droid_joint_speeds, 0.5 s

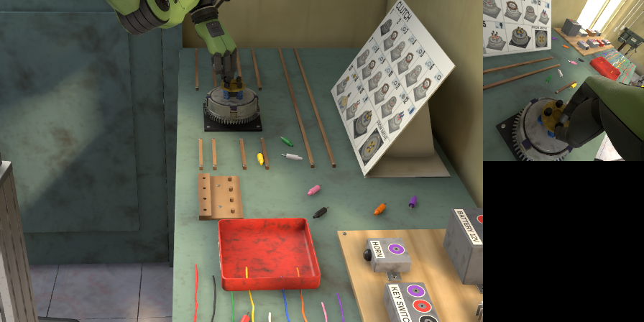R joints 17 31 67 -110 133, 384 -499 107, 4 -7 -100, -85 -53 0, 0, tips 15 36 123, 16 58 124, 6 43 73, -10 40 65. Torso joints 917. Base. Camera -1140 -619 814, 85 4 -53, 7 -100 3

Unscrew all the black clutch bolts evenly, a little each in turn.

[-0.60, 0.19, 0.71, 0.69, -1.33, 1.00, 0.002, 0.016, -0.009, 0.001, -0.012, -0.008, 0.000, 0.000, -0.008, 0.000, 0.000, -0.009, 0.000, 0.000, 0.000, 0.000]
